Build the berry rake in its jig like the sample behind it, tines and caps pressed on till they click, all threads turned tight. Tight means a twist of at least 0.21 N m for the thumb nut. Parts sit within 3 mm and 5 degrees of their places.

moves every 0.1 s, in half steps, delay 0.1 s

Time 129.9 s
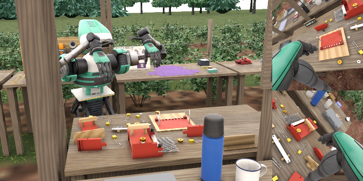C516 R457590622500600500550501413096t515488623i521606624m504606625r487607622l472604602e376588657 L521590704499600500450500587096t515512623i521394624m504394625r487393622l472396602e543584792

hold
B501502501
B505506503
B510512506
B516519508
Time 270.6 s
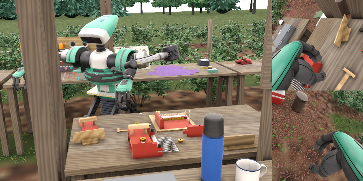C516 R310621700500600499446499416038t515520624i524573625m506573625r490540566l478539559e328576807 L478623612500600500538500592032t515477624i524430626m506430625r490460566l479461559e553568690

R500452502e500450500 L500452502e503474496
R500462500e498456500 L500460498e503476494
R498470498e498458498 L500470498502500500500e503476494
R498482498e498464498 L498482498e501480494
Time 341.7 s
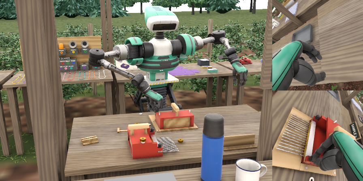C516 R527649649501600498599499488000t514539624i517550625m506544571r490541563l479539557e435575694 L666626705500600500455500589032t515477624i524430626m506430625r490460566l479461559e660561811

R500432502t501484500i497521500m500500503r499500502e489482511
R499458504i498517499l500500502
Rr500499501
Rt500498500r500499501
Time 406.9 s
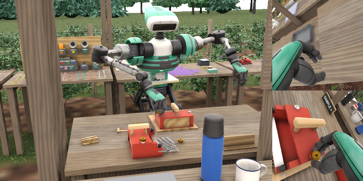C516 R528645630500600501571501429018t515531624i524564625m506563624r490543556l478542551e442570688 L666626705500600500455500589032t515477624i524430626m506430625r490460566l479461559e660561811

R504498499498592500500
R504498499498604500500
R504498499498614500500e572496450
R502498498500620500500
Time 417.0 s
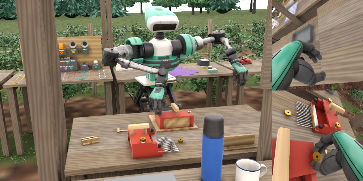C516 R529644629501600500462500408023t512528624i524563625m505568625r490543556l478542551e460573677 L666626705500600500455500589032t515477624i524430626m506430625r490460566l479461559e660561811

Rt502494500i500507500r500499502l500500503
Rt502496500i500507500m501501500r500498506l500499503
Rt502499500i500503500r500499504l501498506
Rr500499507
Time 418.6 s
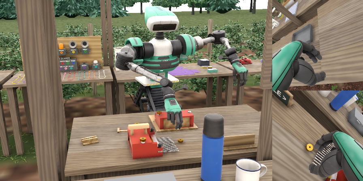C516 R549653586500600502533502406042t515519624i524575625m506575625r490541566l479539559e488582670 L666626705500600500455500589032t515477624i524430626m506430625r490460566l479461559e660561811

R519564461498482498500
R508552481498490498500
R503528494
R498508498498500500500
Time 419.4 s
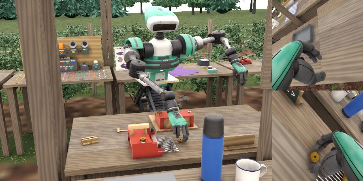C516 R552662581500600501541501409042t515519624i524575625m506575625r490541566l479539559e500591672 L666626705500600500455500589032t515477624i524430626m506430625r490460566l479461559e660561811

R498512498t500511500i500489500m500488500
R498512500t500511500i500489500m500489500
R498512500t500508500i500496500m500494500
Rt500499500i500501500m500499499
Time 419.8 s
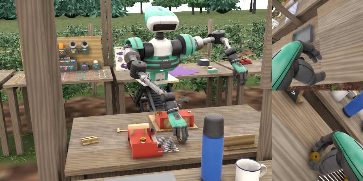C516 R551664580500600500541500409022t515528624i524565626m506564626r490541566l479539559e501592673 L666626705500600500455500589032t515477624i524430626m506430625r490460566l479461559e660561811

R500506502500500500500t500503498i499499499m500497498r500500499
Rt501507498i499495499m500495498r500500497l500500497
Rt501511497
Rr500500497l501500497
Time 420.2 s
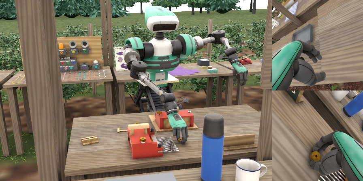C516 R551665580500600500541500409021t515528624i523564625m507563625r490541564l479539558e501593673 L666626705500600500455500589032t515477624i524430626m506430625r490460566l479461559e660561811

Rt501511498i500495499m499495499r500500497l501501498
Rl501501498
Rr500500497l500500498
Rt501511497m500495498l500500498
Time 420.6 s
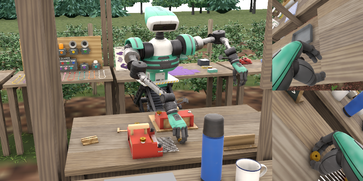C516 R551665580500600500541500409020t515528624i524564625m506562625r490540561l479540555e501593673 L666626705500600500455500589032t515477624i524430626m506430625r490460566l479461559e660561811

Rr500501497l500500498
hold
R500486500i499494498r500501497l500501498
R500460500
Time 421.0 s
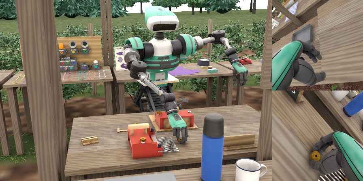C516 R552664581500600500541500409020t515529624i524564625m506562625r490541558l479541552e501592673 L666626705500600500455500589032t515477624i524430626m506430625r490460566l479461559e660561811

R506428513500490500500
R513406535500476500500r500501499l500501499e426440485
R522404562500458500500e418440490
R529414583500444500500
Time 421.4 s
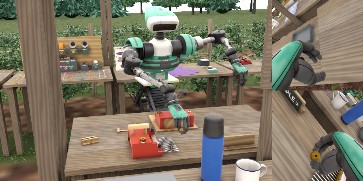C516 R554649586500600500554500416020t515529624i524564625m506562625r490542556l478542551e488582670 L666626705500600500455500589032t515477624i524430626m506430625r490460566l479461559e660561811

R537428598502434500500
R540438604502428500500
R542444606502426500500
R542450608502426500500
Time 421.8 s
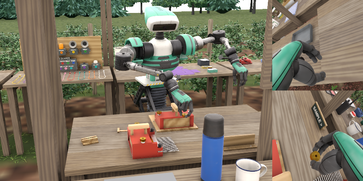C516 R562636606499600500586500449020t515529624i524564625m506562625r490542556l478542551e477579671 L666626705500600500455500589032t515477624i524430626m506430625r490460566l479461559e660561811

R542458608502426500500e494496501
R540466608502426500500e502498500
R539490600502430500500e514508498
R536524590504436499500e522522497
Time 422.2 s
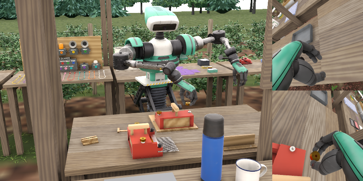C516 R570630627499600499600501496020t515529624i524564625m506562625r490542556l478542551e477579671 L666626705500600500455500589032t515477624i524430626m506430625r490460566l479461559e660561811

R527550565504454499500
R514560532
R503544508
R498522500500500500500
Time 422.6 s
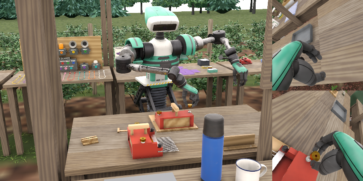C516 R573640635499600501599501516020t515529624i524564625m506562625r490542556l478542551e480584671 L666626705500600500455500589032t515477624i524430626m506430625r490460566l479461559e660561811

R500504500
hold
hold
R500502500
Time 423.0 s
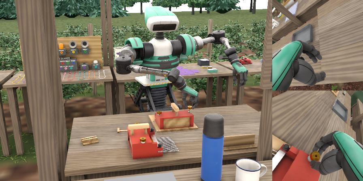C516 R573641635499600501599501516020t515529624i524564625m506562625r490542556l478542551e480584671 L666626705500600500455500589032t515477624i524430626m506430625r490460566l479461559e660561811

R500506500
R500508500
R500506500498500500500
R500506500
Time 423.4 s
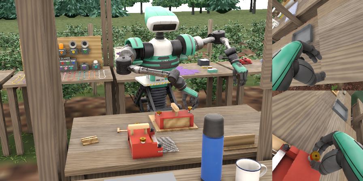C516 R573642635499600500599501516020t515529624i524564625m506562625r490542556l478542551e480585671 L666626705500600500455500589032t515477624i524430626m506430625r490460566l479461559e660561811

R498506500
R498508500
R498510500
hold
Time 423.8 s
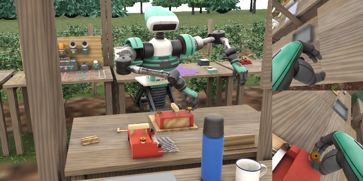C516 R573643635499600500599501516020t515529624i524564625m506562625r490542556l478542551e480586671 L666626705500600500455500589032t515477624i524430626m506430625r490460566l479461559e660561811

hold
Rm500497499r499501500
R502500500
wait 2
R500500500500518500500t500513496i498493498m500495498
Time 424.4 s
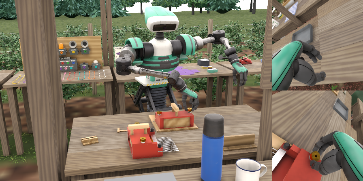C516 R573644635499600500599501516020t515528624i524564625m506562625r489543556l478542551e480586671 L666626705500600500455500589032t515477624i524430626m506430625r490460566l479461559e660561811

R500498500500538500500t501514496
R500498500500560498500e468474502
R500498500498572498500
R500498502498580498500
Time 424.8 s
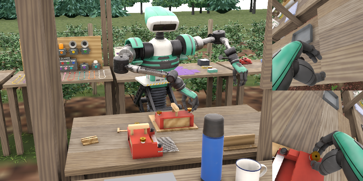C516 R573644635499600500598501481019t514528624i523563625m506562625r489543556l478542551e474581672 L666626705500600500455500589032t515477624i524430626m506430625r490460566l479461559e660561811

R500498502500584500500e490484501
R500498502502588498500
R500500502500596498500
R500498502500604500500
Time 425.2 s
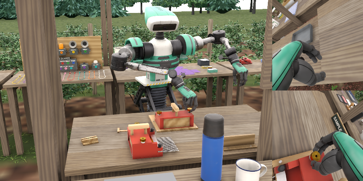C516 R573644635500600500570500429019t514529624i523564625m506562625r489543556l478542551e474580672 L666626705500600500455500589032t515477624i524430626m506430625r490460566l479461559e660561811

R502498502500610500500e565504490
R502498502500614500500
R502498502500614500500e594508494
R502498502500614502500
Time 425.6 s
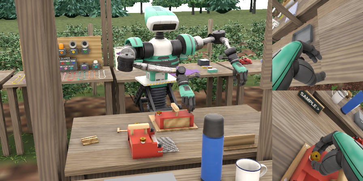C516 R573644635501600500502500400020t513529624i523563625m506563625r489543556l478542551e488581670 L666626705500600500455500589032t515477624i524430626m506430625r490460566l479461559e660561811

R502498502502614502500t504514497
R502498502502614502500e607516515
R502498502502614502500
R502498502502614502500e607506529
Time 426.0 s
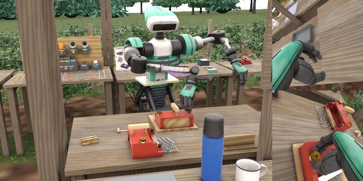C516 R573643635501600500425500434020t513529624i523564625m506563625r489543556l478542551e508585672 L666626705500600500455500589032t515477624i524430626m506430625r490460566l479461559e660561811

R502498500502612502500t506514496e604496537
R502498500502610502500e605490545
R502498500502598502500e599490552
R502500500502580502500
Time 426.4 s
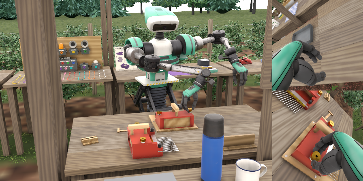C516 R573643635500600500400500491020t514529624i523564625m506563626r489543556l478542551e527584680 L666626705500600500455500589032t515477624i524430626m506430625r490460566l479461559e660561811

R502498500502550500500
R500500502502524500500
Rt505512497i499491498m500492497
hold
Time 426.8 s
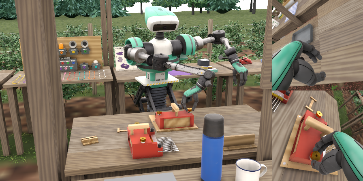C516 R573643635499600500401500514020t514530624i523565626m506564626r489543556l478542551e536584687 L666626705500600500455500589032t515477624i524430626m506430625r490460566l479461559e660561811

hold
R500500500500500500500
hold
hold
hold
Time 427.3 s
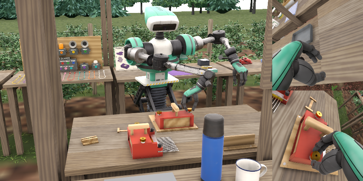C516 R573643635499600499401499513020t514530624i524564626m506564626r489543556l478542551e536584686 L666626705500600500455500589032t515477624i524430626m506430625r490460566l479461559e660561811

R502498498502482498500t504510498i499493498m500494498e475490479
R502498498502460498500t502504499i500497499m500498499
R500500500504430499500t500499500i500500499m500501500
R498502502504408499500t499498500i500501500e415472448
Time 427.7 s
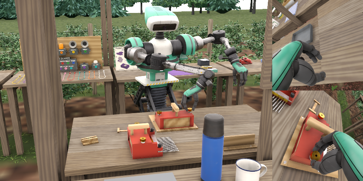C516 R573643635500600499400500496021t515529624i524566626m506564626r489543556l478542551e527582680 L666626705500600500455500589032t515477624i524430626m506430625r490460566l479461559e660561811

R498500500502392500500t500498500i500502500m500501500
R498500502502384500500t500498500m500501500
R499500504502380502500t500496500i500504500m500503500e399466469
R499500504502380502500
